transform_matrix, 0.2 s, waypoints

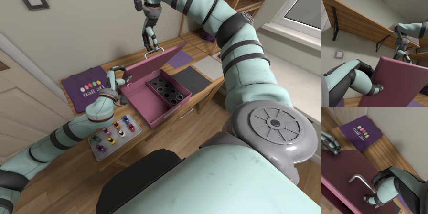R 514 -270 328, -56 -8 -82, 81 12 -57, 30, tips 13 18 105, 18 61 105, 3 61 105. L 481 -128 281, 35 -88 -31, -82 -12 -56, 15, tips 13 -25 105, 18 -53 105, 4 -52 105. Base. Head -32 52. Camera 113 -41 590, 43 -32 -84, -52 -85 6
right matrix: -0.145 0.813 -0.564 0.514 0.989 0.120 -0.081 -0.270 0.002 -0.570 -0.822 0.328; gripper: 0.030; thumb: 0.013 0.018 0.105; index: 0.018 0.061 0.105; middle: 0.003 0.061 0.105
left matrix: -0.460 -0.816 0.350 0.481 -0.454 -0.122 -0.883 -0.128 0.763 -0.565 -0.314 0.281; gripper: 0.015; thumb: 0.013 -0.025 0.105; index: 0.018 -0.053 0.105; middle: 0.004 -0.052 0.105
base: 0.000 0.000 0.000
head: -0.555 0.910

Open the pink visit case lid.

right matrix: -0.145 0.822 -0.550 0.518 0.989 0.122 -0.080 -0.270 0.002 -0.556 -0.831 0.371; gripper: 0.031; thumb: 0.013 0.018 0.104; middle: 0.003 0.062 0.105
left matrix: -0.465 -0.813 0.349 0.481 -0.451 -0.122 -0.884 -0.128 0.761 -0.569 -0.310 0.282; gripper: 0.012; thumb: 0.013 -0.028 0.104; middle: 0.004 -0.053 0.105
